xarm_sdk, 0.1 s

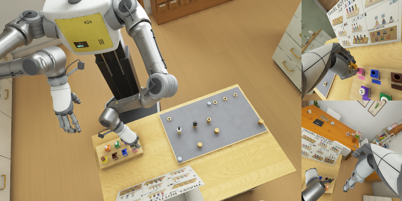R 562 10 548, 0 0 -100, 100 0 0, 104, tips 9 -10 133, 25 112 135, 7 113 135, -11 113 131. L 555 133 121, 0 0 -100, -60 -80 0, 17, tips 16 -33 134, 26 -67 136, 7 -66 135, -11 -47 60. Base. Camera 951 365 1253, -51 -9 -86, 5 99 -13
right.set_servo_cartesian([562.3, 9.8, 547.8, -179.9, 0.1, 90.0])
right.set_gripper_position(850)
right.move_thumb(8.8, -10.0, 133.1)
right.move_index(24.9, 112.2, 134.9)
right.move_middle(6.5, 112.7, 135.3)
right.move_ring(-11.4, 113.1, 131.4)
left.set_servo_cartesian([554.8, 133.5, 121.4, -179.9, -0.1, -36.6])
left.set_gripper_position(137)
left.move_thumb(15.8, -33.4, 133.9)
left.move_index(25.7, -66.8, 135.8)
left.move_middle(6.6, -65.8, 134.9)
left.move_ring(-10.9, -46.9, 60.2)
base.move(0.0, 0.0, 0.0)

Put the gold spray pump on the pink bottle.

right.set_servo_cartesian([562.4, 10.2, 547.6, -179.9, 0.1, 90.0])
left.set_servo_cartesian([554.5, 133.7, 115.5, -179.9, -0.2, -36.7])
left.set_gripper_position(12)
left.move_thumb(14.8, -49.4, 128.8)
left.move_index(24.5, -56.0, 132.0)
left.move_middle(6.6, -60.6, 132.9)
left.move_ring(-10.8, -46.2, 60.5)
base.move(0.1, 0.0, 0.0)
